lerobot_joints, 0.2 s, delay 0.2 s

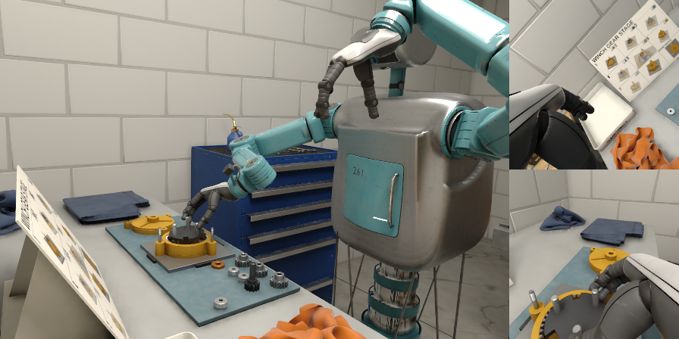R joints 72 37 -84 113 18 -110 163, 554 -224 898, 63 9 -77, 13 -99 0, 60, tips 15 11 124, 21 86 126, 3 85 125. L joints 113 48 -55 116 83 -112 62, 446 219 1212, 0 0 -100, -100 0 0, 96, tips 15 12 123, 21 -106 124, 4 -106 125. Torso joints 271. Base. Camera 903 709 1226, -49 -85 -18, -87 49 4
{"right_j1.pos": 72.4, "right_j2.pos": 37.3, "right_j3.pos": -84.0, "right_j4.pos": 113.1, "right_j5.pos": 18.3, "right_j6.pos": -110.1, "right_j7.pos": 162.7, "right_grip.pos": 62, "right_thumb_x.pos": 14.8, "right_thumb_y.pos": 10.8, "right_thumb_z.pos": 124.4, "right_index_x.pos": 21.4, "right_index_y.pos": 86.5, "right_index_z.pos": 125.6, "right_middle_x.pos": 3.5, "right_middle_y.pos": 84.7, "right_middle_z.pos": 124.9, "left_j1.pos": 113.2, "left_j2.pos": 48.4, "left_j3.pos": -55.5, "left_j4.pos": 116.0, "left_j5.pos": 83.5, "left_j6.pos": -111.5, "left_j7.pos": 61.8, "left_grip.pos": 100, "left_thumb_x.pos": 15.2, "left_thumb_y.pos": 12.0, "left_thumb_z.pos": 123.1, "left_index_x.pos": 21.2, "left_index_y.pos": -105.7, "left_index_z.pos": 124.2, "left_middle_x.pos": 4.1, "left_middle_y.pos": -106.2, "left_middle_z.pos": 125.3, "t1.pos": 271.1, "forward.pos": 0.0, "left.pos": 0.0, "turn_left.pos": 0.0}

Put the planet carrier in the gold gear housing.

{"right_j1.pos": 71.7, "right_j2.pos": 37.2, "right_j3.pos": -84.4, "right_j4.pos": 113.0, "right_j5.pos": 17.2, "right_j6.pos": -109.8, "right_j7.pos": 163.2, "right_grip.pos": 47, "right_thumb_x.pos": 18.0, "right_thumb_y.pos": 35.8, "right_thumb_z.pos": 120.3, "right_index_x.pos": 20.5, "right_index_y.pos": 70.1, "right_index_z.pos": 124.6, "right_middle_x.pos": 4.8, "right_middle_y.pos": 75.9, "right_middle_z.pos": 123.9, "left_j1.pos": 113.2, "left_j2.pos": 48.5, "left_j3.pos": -55.4, "left_j4.pos": 116.0, "left_j5.pos": 83.5, "left_j6.pos": -111.5, "left_j7.pos": 61.8, "left_grip.pos": 100, "left_thumb_x.pos": 15.2, "left_thumb_y.pos": 12.0, "left_thumb_z.pos": 123.1, "left_index_x.pos": 21.2, "left_index_y.pos": -105.7, "left_index_z.pos": 124.2, "left_middle_x.pos": 4.1, "left_middle_y.pos": -106.2, "left_middle_z.pos": 125.3, "t1.pos": 271.2, "forward.pos": -0.1, "left.pos": -0.1, "turn_left.pos": 0.0}
